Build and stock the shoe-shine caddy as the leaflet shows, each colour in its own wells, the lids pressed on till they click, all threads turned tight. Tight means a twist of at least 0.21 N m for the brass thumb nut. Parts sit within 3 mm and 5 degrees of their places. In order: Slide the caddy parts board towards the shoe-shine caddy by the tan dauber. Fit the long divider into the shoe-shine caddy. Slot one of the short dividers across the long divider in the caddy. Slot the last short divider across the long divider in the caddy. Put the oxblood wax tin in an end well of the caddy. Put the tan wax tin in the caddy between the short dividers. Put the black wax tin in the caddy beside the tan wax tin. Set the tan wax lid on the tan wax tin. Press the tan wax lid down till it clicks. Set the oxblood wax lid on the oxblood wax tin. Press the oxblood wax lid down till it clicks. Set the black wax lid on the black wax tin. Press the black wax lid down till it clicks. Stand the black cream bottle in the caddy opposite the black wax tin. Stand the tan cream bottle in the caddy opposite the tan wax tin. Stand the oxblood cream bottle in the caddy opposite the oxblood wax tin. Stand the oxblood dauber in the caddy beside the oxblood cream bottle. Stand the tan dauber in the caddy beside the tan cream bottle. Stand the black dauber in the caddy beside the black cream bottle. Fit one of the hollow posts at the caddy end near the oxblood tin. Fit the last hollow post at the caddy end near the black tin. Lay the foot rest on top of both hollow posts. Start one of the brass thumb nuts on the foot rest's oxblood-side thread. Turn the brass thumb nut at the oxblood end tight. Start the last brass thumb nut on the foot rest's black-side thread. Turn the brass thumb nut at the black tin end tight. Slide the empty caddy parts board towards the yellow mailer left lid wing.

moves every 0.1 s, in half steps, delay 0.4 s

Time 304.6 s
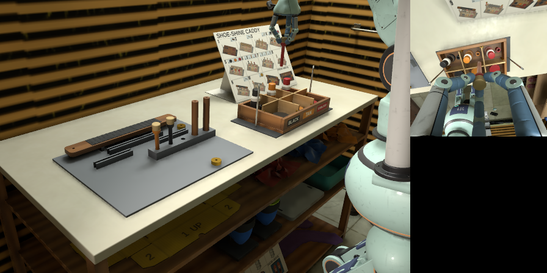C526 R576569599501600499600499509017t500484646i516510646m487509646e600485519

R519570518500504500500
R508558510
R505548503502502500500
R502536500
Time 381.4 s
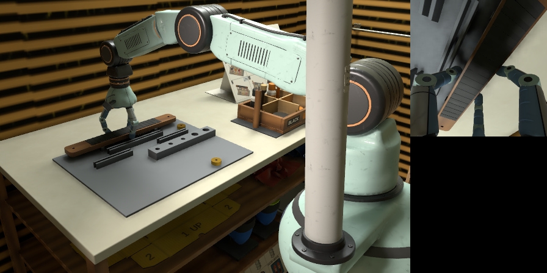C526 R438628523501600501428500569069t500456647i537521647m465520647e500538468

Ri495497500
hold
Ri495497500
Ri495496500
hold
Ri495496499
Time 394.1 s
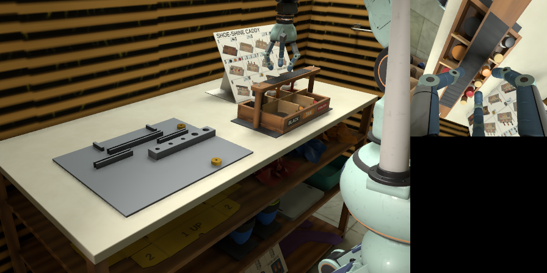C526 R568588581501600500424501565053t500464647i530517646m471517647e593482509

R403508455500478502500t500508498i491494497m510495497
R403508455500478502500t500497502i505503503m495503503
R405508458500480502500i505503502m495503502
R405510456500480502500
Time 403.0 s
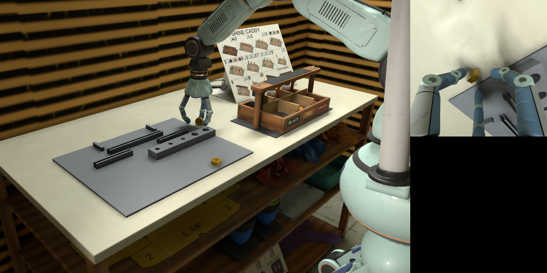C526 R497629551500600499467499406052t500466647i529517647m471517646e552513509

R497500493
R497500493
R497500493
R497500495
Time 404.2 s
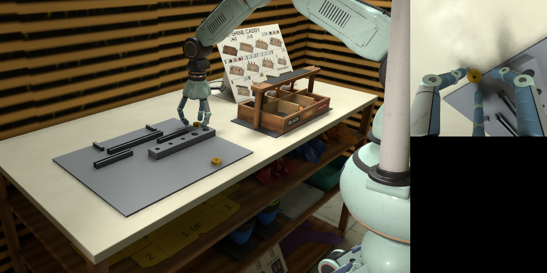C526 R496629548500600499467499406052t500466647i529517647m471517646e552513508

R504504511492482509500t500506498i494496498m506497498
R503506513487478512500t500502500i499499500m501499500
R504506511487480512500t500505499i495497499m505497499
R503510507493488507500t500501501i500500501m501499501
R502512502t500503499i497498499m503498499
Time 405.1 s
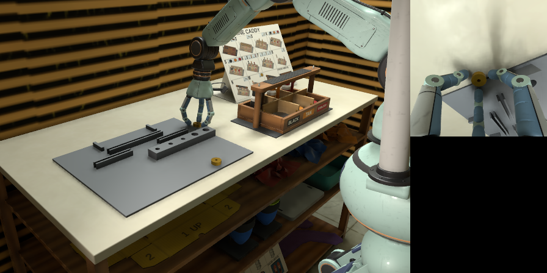C526 R496631550493599490483489402042t500471646i525514646m475514646e554515512

hold
Ri495497500m504498500
Rt500504500i496497500m504498500
Rt500504500i496497500m504498500
Rt500504500i496497500m504498500
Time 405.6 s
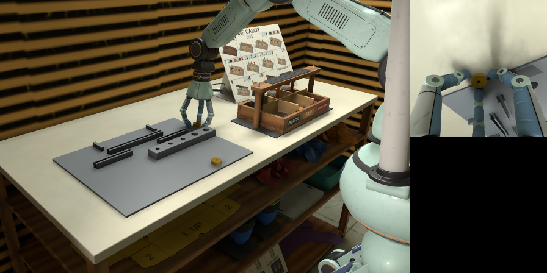C526 R496632550493599490484489402043t500471646i525515647m474515646e554515512

Rt500504500i495497500m504498500
Rt500504500i498499500m504498500
Rt500499500i500500499m504497500
Rt500501499i496498498m502498499
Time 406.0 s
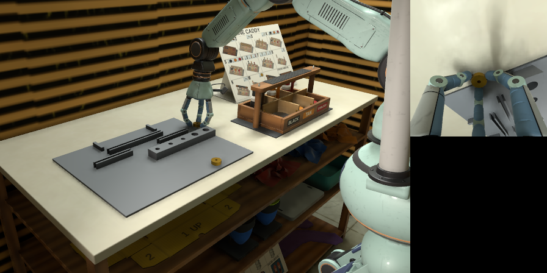C526 R496632550493599490483489402031t500477646i520511647m479513646e554515512

Rt500505498i492495496m506496497
Rt500509496i488493494m509494495
Rt500510496i488493494m510494495
Ri489493495
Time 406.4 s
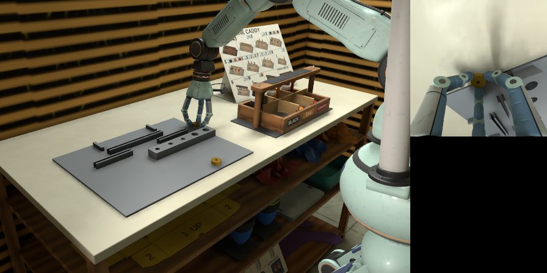C526 R496631550492599490483489402026t500480647i518511647m481512647e554515512

hold
hold
R500484500
R500464500
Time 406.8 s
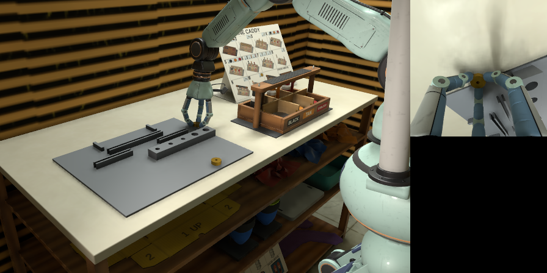C526 R496632550493599490483489402024t500480646i516509646m482511646e554515512

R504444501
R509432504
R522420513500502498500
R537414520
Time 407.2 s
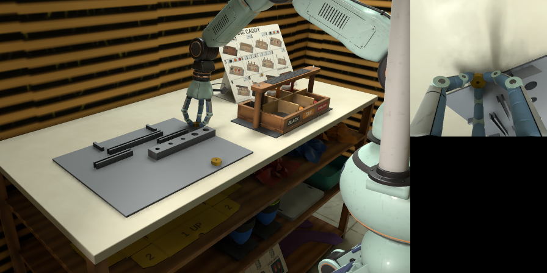C526 R496630550493599490483489402024t500480646i516509646m482511646e554515512

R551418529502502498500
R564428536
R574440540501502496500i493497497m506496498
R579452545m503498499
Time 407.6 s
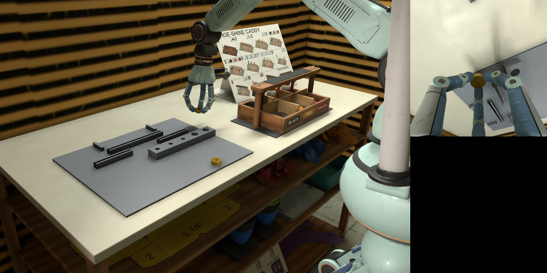C526 R499616551493599490483489402024t500480646i516509646m482511646e558506510

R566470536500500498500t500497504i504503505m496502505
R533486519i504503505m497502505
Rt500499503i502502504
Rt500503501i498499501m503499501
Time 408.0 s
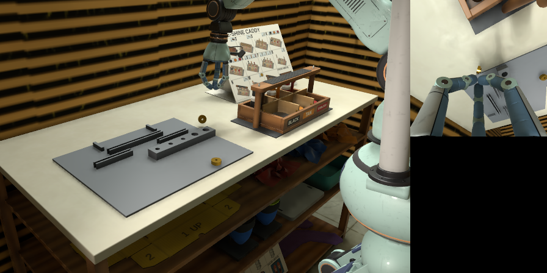C526 R512600559494599492481491402003t500489643i506503642m491505642e569495509

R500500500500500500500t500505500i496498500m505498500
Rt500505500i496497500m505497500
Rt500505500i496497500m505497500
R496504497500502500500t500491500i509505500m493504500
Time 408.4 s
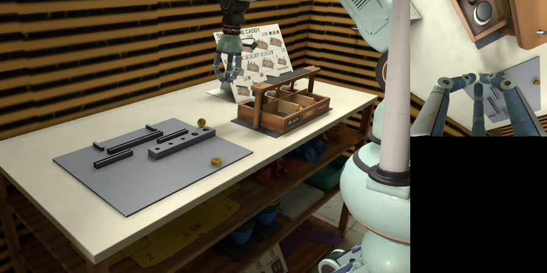C526 R521596564494600492481491402010t500486646i509506646m488507647e573492509

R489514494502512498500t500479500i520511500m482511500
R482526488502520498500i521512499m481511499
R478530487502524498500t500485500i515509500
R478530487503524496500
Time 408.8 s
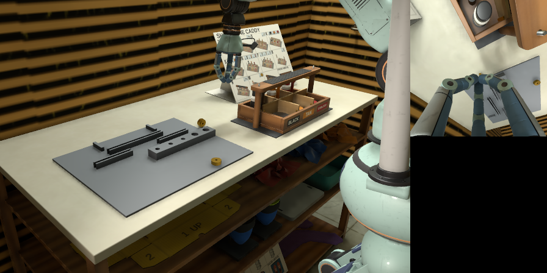C526 R521596564494600492481491402001t500491647i506504647m492505647e574492509

R479530485503524496500
R477530485503526496500
R479532485503526496500
R478532487503524496500
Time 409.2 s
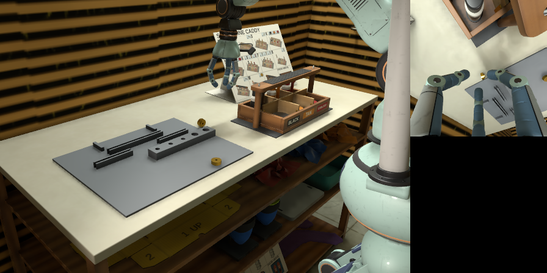C526 R518600562495600494468493405041t500471647i525514647m475514647e571493509

R478530487501524496500
R477530485501526496500
R477530485502524498500
R480534488502524498500
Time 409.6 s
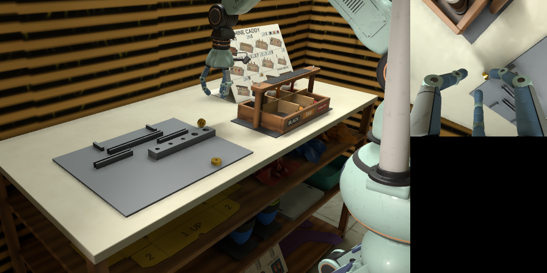C526 R513607559497600497451496413047t500468647i527516647m473516646e567497509

R482540490501520496500
R484548490500514498500
R489550494
R496546497
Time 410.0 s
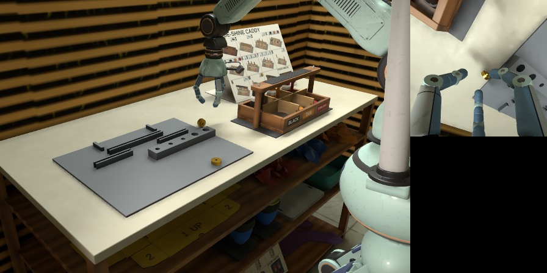C526 R509613556499600498437498422047t500468647i527516647m473516646e562501509

R500534500500500500500
R500520500
R500510500
R500502500
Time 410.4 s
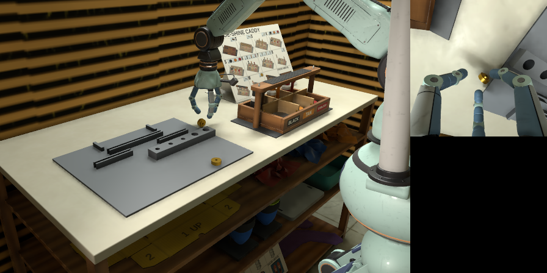C526 R505624554500600500427500431047t500468647i527516647m473516646e557507510

hold
hold
hold
R503500496
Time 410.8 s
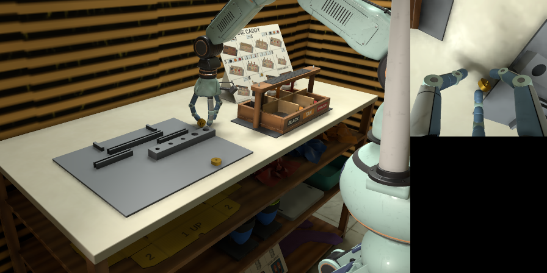C526 R505629554501600499427500431047t500468647i527516647m473516646e556510511

R506500493
R506500491
R506500493
R506500493
R506500493
R503500495
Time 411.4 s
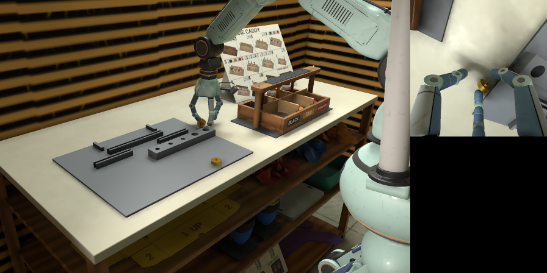C526 R505629553500600499427500431047t500468647i527516647m473516646e556510511

R503500496
R503500496
hold
R500500498
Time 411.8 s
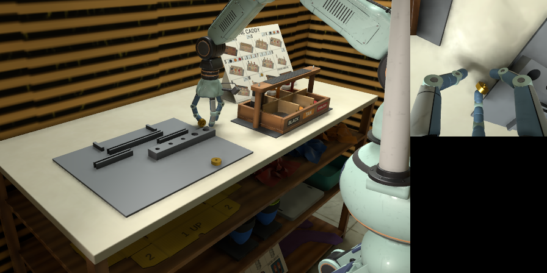C526 R506629552500600500427500431047t500468647i527516647m473516646e557508510

hold
hold
hold
hold
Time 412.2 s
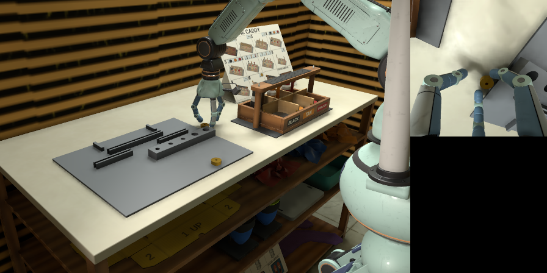C526 R507629551500600499427500431047t500468647i527516647m473516646e557508510

R495500495500498500500t500503499i498499499m502499499
R490500490500496500500t500506498i493496498m507496498
R486502489500494500500t500502500i498499500m502499500
R486502489500494500500t500505499i494496499m506497499
R488506489t500500501i500500501m500500501
R489510492t500505498i494497498m506497498
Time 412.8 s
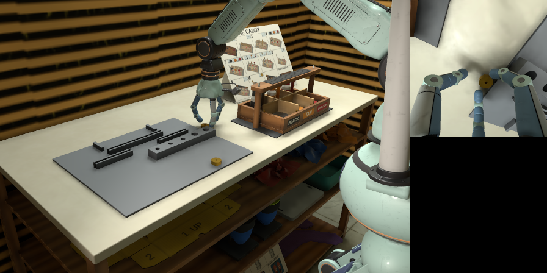C526 R506629550500600499428500431045t500469646i527515646m473515646e557508509

R493512494t500501500i499499500m501499500
R498512498t500499501i502501501m498501501
R500510500
Ri504505502
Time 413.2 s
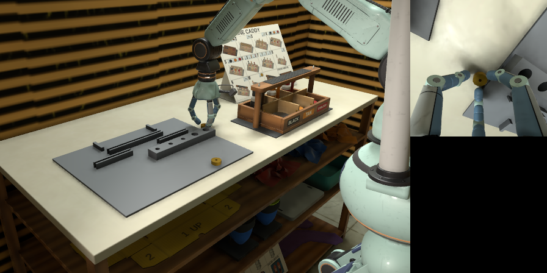C526 R503630547501600500430500428036t500473646i522513646m478513646e555509508

Ri503505501
Rt500505500i497501501m504498500
Ri496500501
Rt500506500i495500500
